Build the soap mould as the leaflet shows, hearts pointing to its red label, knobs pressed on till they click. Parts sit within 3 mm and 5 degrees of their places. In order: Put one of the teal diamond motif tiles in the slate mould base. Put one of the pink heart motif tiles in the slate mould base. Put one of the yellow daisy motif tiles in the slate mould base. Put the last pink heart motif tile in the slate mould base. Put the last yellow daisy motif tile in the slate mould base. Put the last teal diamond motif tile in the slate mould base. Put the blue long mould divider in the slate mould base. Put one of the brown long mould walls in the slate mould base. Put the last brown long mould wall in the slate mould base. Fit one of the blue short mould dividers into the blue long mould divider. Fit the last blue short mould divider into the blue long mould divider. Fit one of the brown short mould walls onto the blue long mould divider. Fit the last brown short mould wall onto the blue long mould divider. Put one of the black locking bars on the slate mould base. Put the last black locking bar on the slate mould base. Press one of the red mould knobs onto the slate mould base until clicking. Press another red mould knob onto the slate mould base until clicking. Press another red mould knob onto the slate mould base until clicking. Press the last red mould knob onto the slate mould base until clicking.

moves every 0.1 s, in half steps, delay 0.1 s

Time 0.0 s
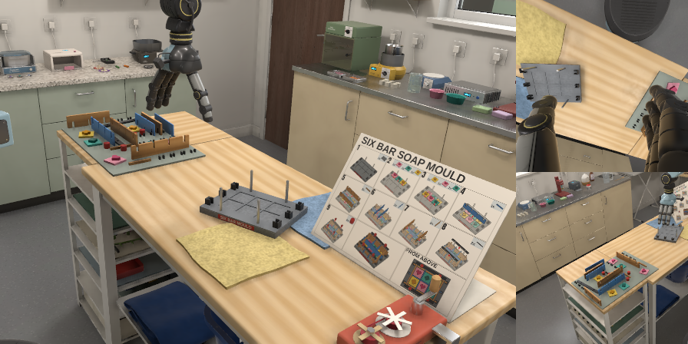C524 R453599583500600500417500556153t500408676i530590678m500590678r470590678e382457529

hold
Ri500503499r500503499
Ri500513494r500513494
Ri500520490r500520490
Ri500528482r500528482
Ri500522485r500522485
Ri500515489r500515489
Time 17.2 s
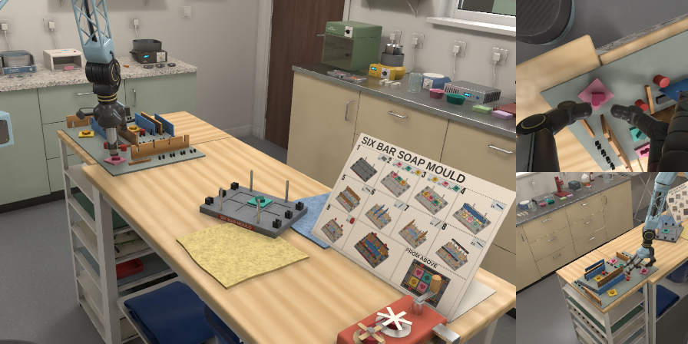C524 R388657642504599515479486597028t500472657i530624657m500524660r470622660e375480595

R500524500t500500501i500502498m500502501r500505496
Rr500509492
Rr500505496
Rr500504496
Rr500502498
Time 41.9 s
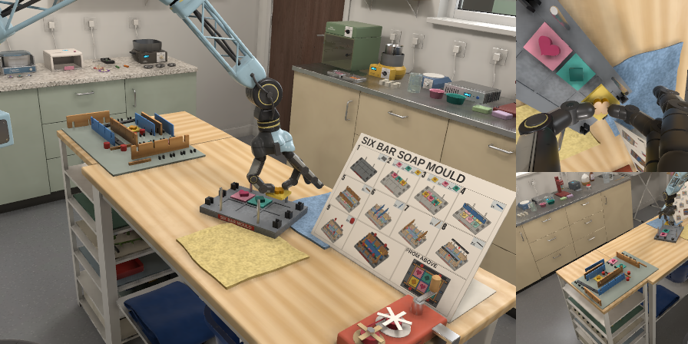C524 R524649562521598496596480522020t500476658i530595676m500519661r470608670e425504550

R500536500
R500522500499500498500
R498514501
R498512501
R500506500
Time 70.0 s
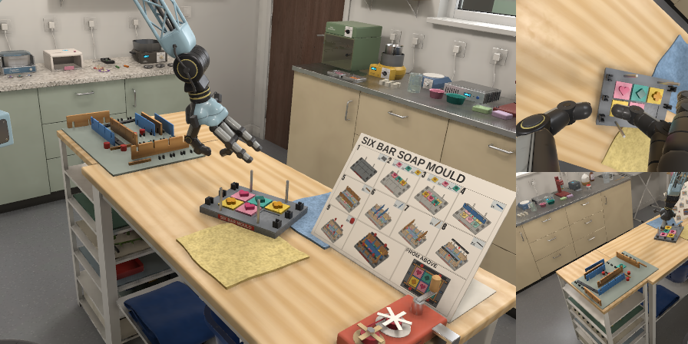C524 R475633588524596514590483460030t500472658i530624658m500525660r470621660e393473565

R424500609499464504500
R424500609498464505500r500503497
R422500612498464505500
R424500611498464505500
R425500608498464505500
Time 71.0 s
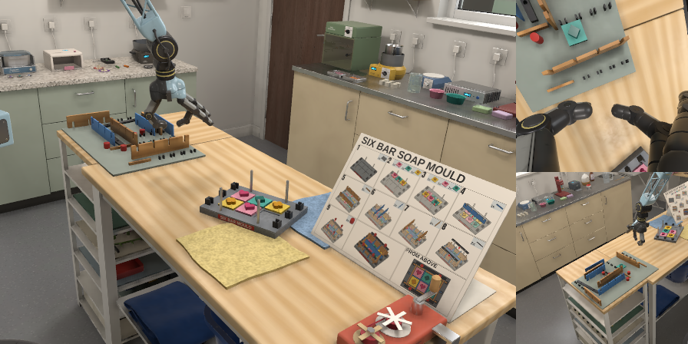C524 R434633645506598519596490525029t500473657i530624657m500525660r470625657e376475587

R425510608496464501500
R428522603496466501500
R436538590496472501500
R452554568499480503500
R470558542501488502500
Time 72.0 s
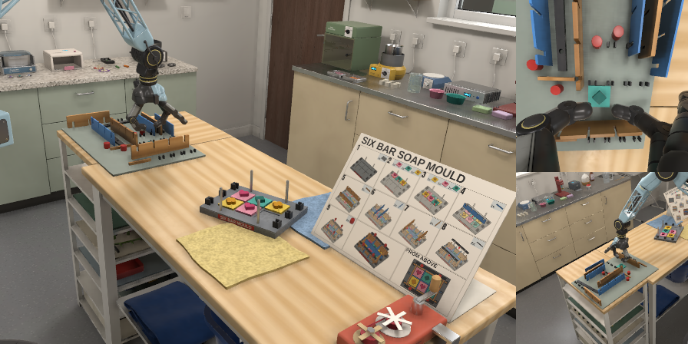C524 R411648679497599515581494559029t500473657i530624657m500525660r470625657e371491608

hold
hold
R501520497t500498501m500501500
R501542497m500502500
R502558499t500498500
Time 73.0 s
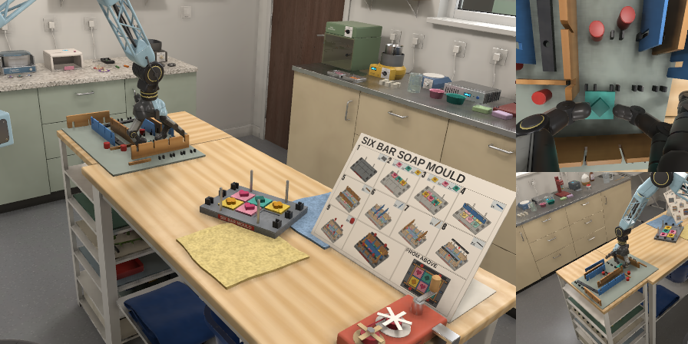C524 R411662679497599515581494559033t500471658i530624657m500527660r470625657e376500613

R502500499
hold
Rm500498500
Rt500501501m500495500
Rm500495500
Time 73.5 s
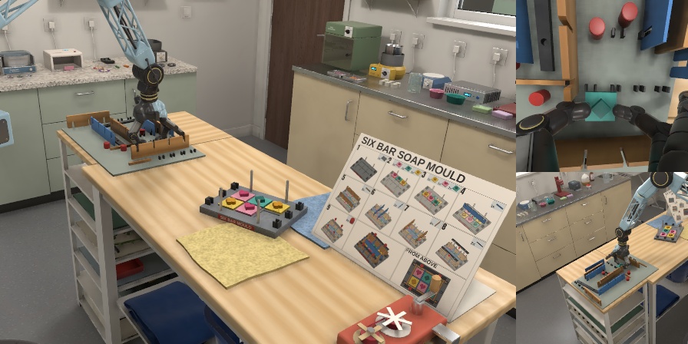C524 R411663678497599515581493559033t500471657i530624657m500526660r470625657e376501613

Rt500501500m500495500
Rt500502499m500498498
Rt500505498i500495504m500494497r500495504
Rt500507497i500493506m500490495r500493506
Rt500507497i500493506m500489495r500493506
R500496500i500492506m500490496r500492506e492498503
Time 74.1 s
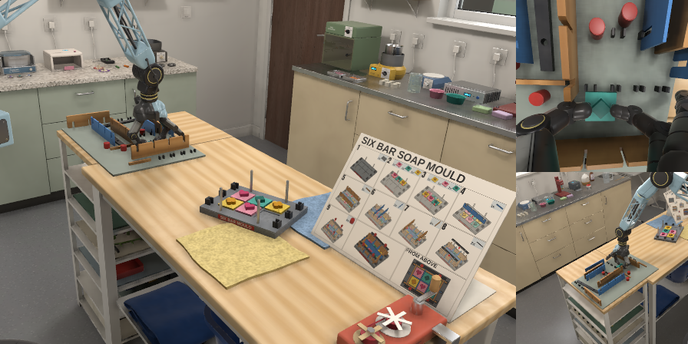C524 R411663678497599515581493559027t500472658i530620661m500523660r470620661e376501613

R500484500t500504499i500492506m500495499r500492506
R500468500i500492506m500496499r500492506
R500448500i500493505m500495498r500493505
R500438500t500505499m500493497
R500442500t500505498m500492496
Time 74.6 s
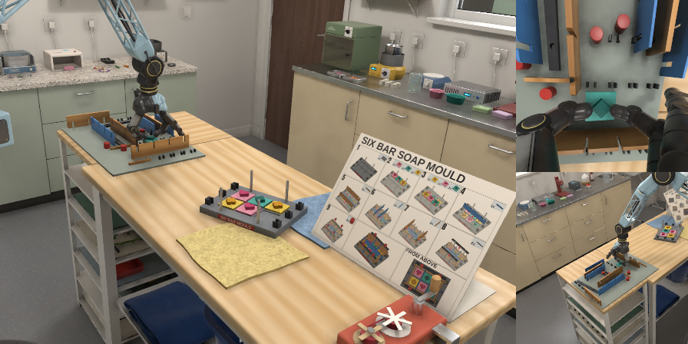C524 R411655678497599515581493559027t500473658i530609669m500523660r470609669e374496611

R499456498t500506498i500498501m500491496r500497501
R500474500i500497501m500490495r500497502
Rt500507497i500496502m500489495r500496502
Ri500495503m500488495r500494503
Ri500494503m500487494
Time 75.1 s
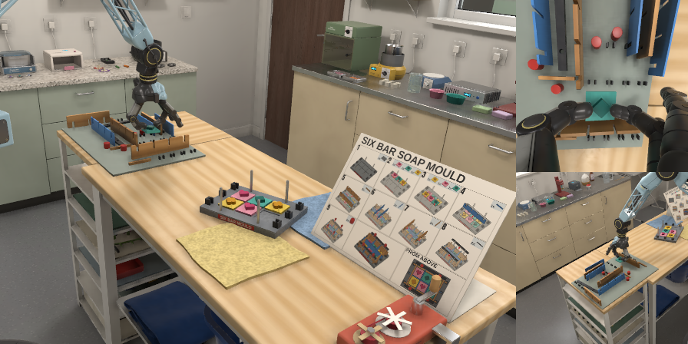C524 R411647679497599515581493559026t500473658i530604671m500523660r470604672e370490608

R501496497t500508497i500493503r500494503
R506474492i500495503r500495503
R516450480500496500500i500496502r500495502
R539440453500484500500
R561448426500474500500
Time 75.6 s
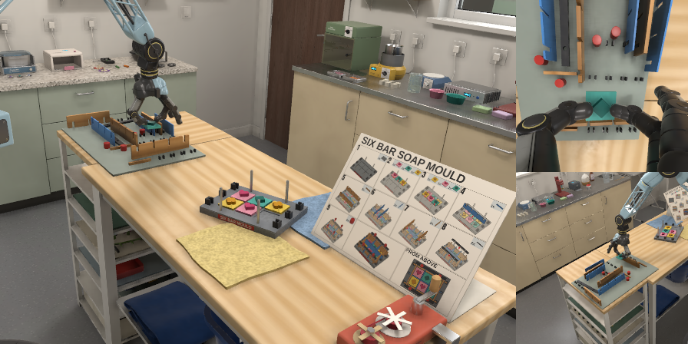C524 R413640676497599515579493561026t500473658i530597676m500523661r470596676e370487605

R576468408500464500500
R580484400500458500500
R580494400501454502500
R580498400501454502500
R583500397503454501500
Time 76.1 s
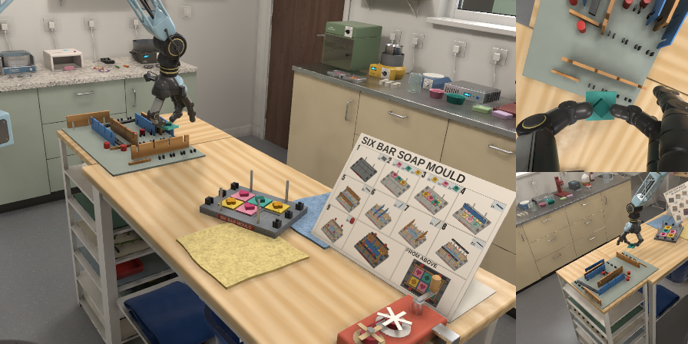C524 R433634651492599514552492585026t500473658i530595676m500523661r470595676e385480586

R583500397502454499500
R584500395500454500500
R583500397500452500500
R584500395503452501500
R584500395503454501500e551520434
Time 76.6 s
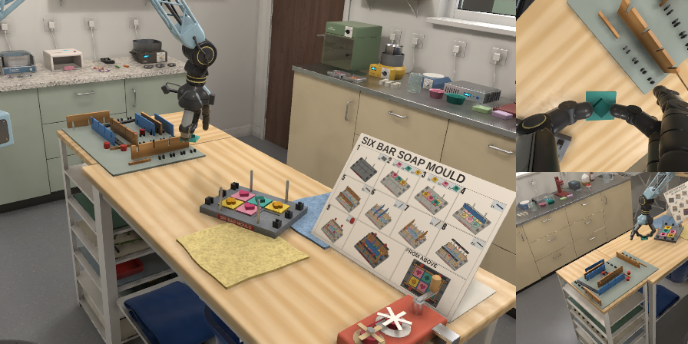C524 R455634624487599511511490599026t500474658i530595676m500523661r470595676e403482566

R584500395500454500500e546522437
R583500397500452500500e544526438
R582500395500452500500
R584502395502454499500
R583500397502454499500
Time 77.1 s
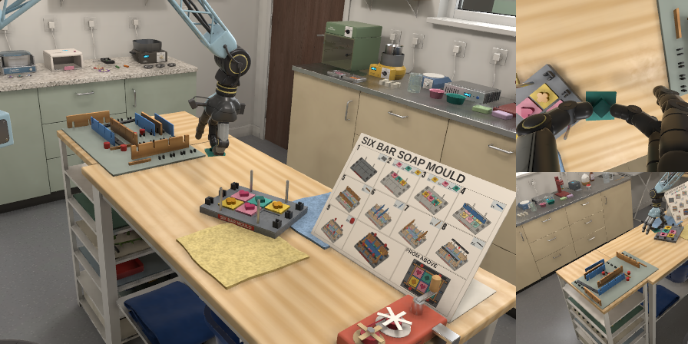C524 R477634596483598506468489594026t500474658i530595676m500523661r470595676e415489548

R583500397501452502500
R585500396501452502500
R585502396500454500500
R582504395500456500500
R579506398500458500500
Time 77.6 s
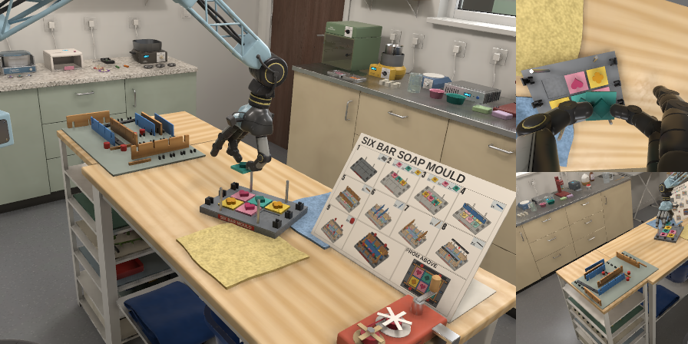C524 R500634569481598500431487571026t500474658i530595676m500523661r470595676e426499532

R572512409500468500500
R560516424499480498500
R540522450499490498500
R522524473
R509516490
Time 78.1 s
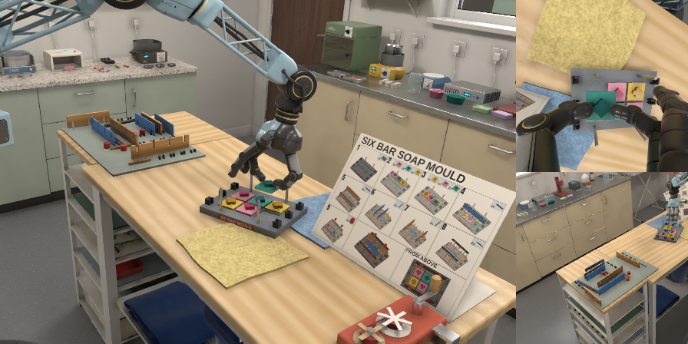C524 R516638549481598496417486555026t500474658i530595676m500523661r470595676e433512522

hold
hold
hold
hold
R500500500
R498506501
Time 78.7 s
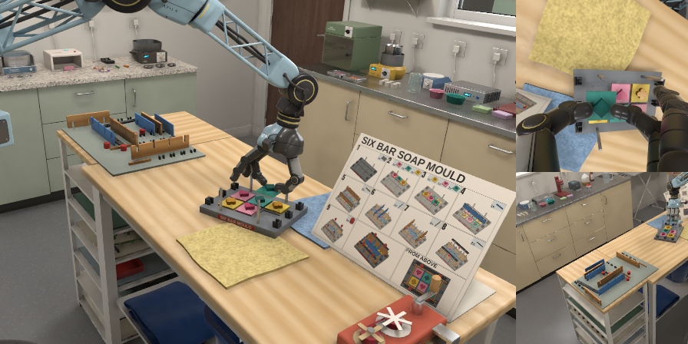C524 R516639548482598496417487555026t500474658i530595676m500523661r470595676e434514521

R494522502501498502500
R492540503
R494556502503498501500
R498560501
R499558498
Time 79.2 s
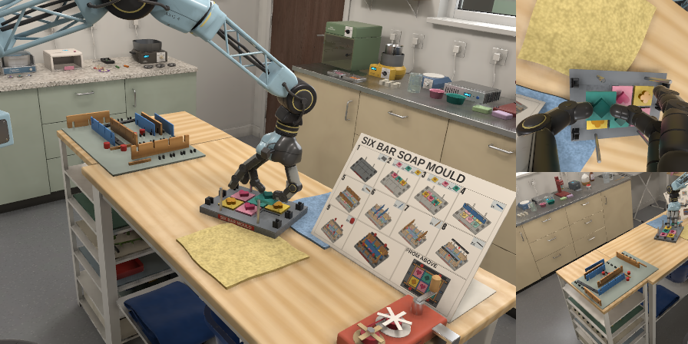C524 R515647549481598496417486554026t500474658i530595676m500523661r470595676e436518521

R500548500
R498532501
R500518500
R500512500
R500510500
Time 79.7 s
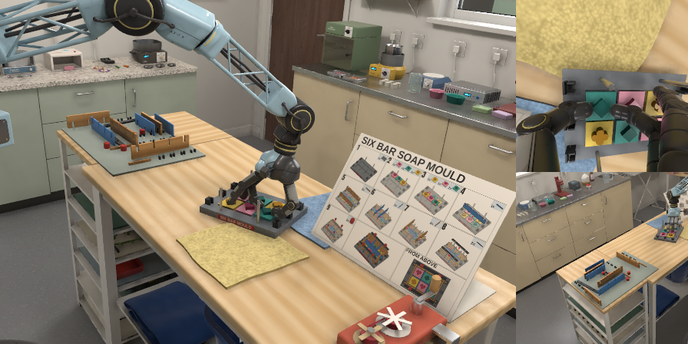C524 R515658549481598497417485554026t500474658i530595676m500523661r470595676e439525522

R500506500
hold
hold
hold
R500500500
hold
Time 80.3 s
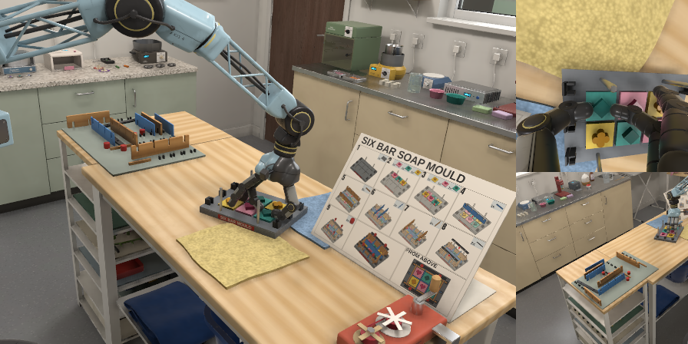C524 R516659548481598497417486554026t500474658i530595676m500523661r470595676e439526522

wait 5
R500500500
Rt500506497i500499500m500489495r500500501
Rt500502499i500499500m500496498r500500501
Rt500499500i500501500m500501500r500499500
Ri500501500r500499500
Rt500498500m500501500
Rm500502500
Rt500497500i500502499m500503500r500503499
Rt500498500m500503500
R500498500t500499500i500506497r500507496
R498484501i500516491m500500499r500516491
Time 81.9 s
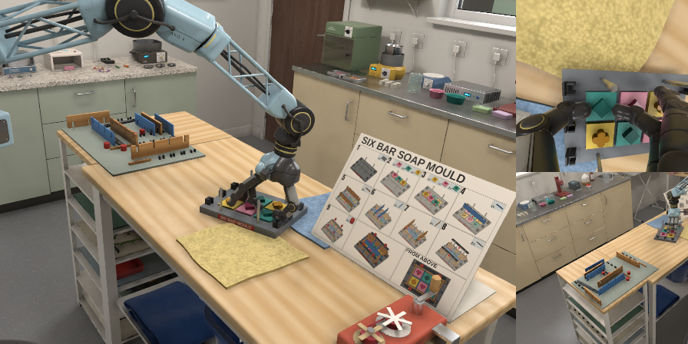C524 R516659548481598497417485554032t500471658i530597675m500526661r470597675e439526522

R498468501t500501500i500519489r500517490
R500444500i500518488r500516490
R500428500i500513490r500513490
R500420500i500509493r500511492
R500426500i500506495
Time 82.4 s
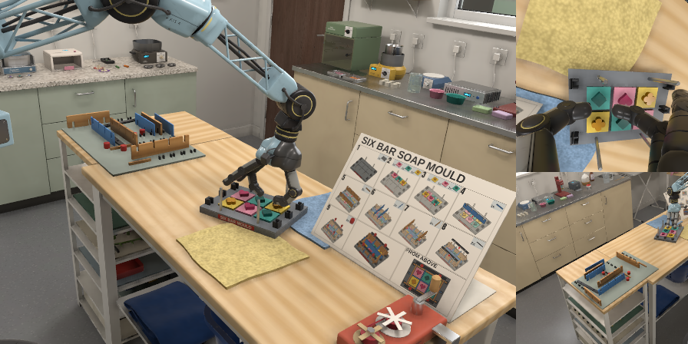C524 R515646548481598497417486554031t500472658i530620661m500526660r470619662e436519521

R501440502r500504497
R500456500i500501499r500501499
R500476500
hold
hold
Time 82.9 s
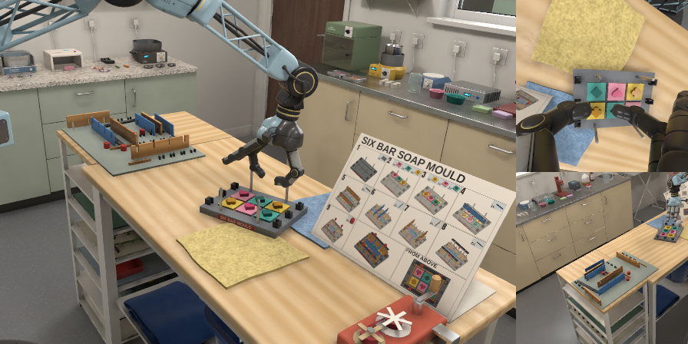C524 R515634548481598497417486554031t500472658i530623658m500526660r470624657e433511521

Ri500502498
hold
hold
R498500501
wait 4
Rt500494507i500499501m500506506r500496503
Rt500478517i500491507m500525517r500486511
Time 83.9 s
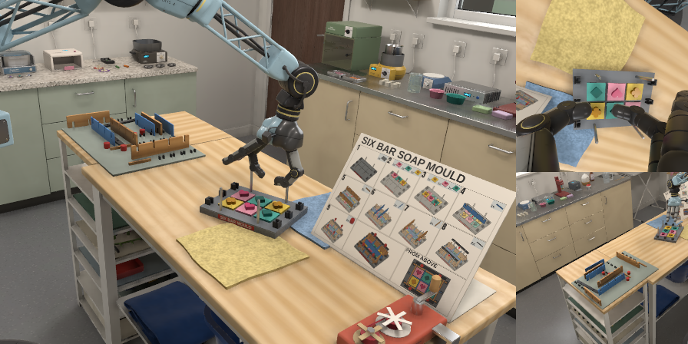C524 R515635549481598497417485554031t500472658i530623659m500526660r470624657e433511521

Rt500457521i500478515m500548520r500475517
Rt500447513i500471517m500554511r500472517
Rt500456503i500476512m500536502r500478511
Rm500516498
Rt500487497i500495502m500509498r500495502
